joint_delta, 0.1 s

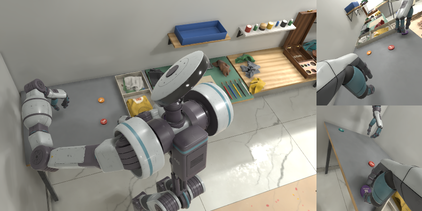R joints 54 40 -87 131 2 -78 72, 423 9 37, 4 2 -100, 94 33 4, 27, tips 21 31 153, 30 78 154, 6 77 154. L joints 61 39 -39 74 83 -82 -66, 751 280 108, -1 6 -100, -11 99 6, 22, tips 21 -37 153, 30 -79 155, 6 -79 154. Torso joints 523. Base. Camera -381 511 1531, 45 -42 -78, -58 -81 10

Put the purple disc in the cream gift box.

R501500501503502497499494t500504501i500497501m500495500 L500500500500500500500501t500500500i500500500m500500500 B500500500
